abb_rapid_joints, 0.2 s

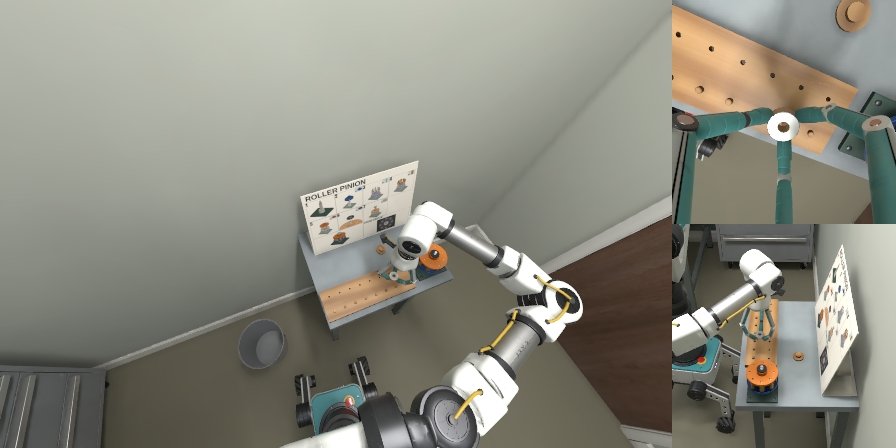R joints 93 72 -71 118 -86 102 -44, 437 -287 879, 0 0 -100, 1 -100 0, 25, tips 0 -19 199, 16 10 199, -16 10 199. Torso joints 218. Base. Camera 195 -25 1724, 50 -12 -86, -24 -97 0
MoveAbsJ [93.1,72.0,-71.1,118.4,-86.0,101.9,-44.4], vmax, fine, tool0;
g_MoveTo 24.9;
Set_thumb [0.0,-19.0,198.6];
Set_index [16.0,10.0,198.9];
Set_middle [-16.0,9.6,199.2];
Set_torso [217.9];
Set_base [0.0,0.0,0.0];

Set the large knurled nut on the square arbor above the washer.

MoveAbsJ [93.4,75.5,-69.1,114.5,-85.5,103.8,-75.0], vmax, fine, tool0;
g_MoveTo 10.3;
Set_thumb [0.0,-6.5,195.2];
Set_index [0.8,0.3,193.3];
Set_middle [0.3,-1.3,192.8];
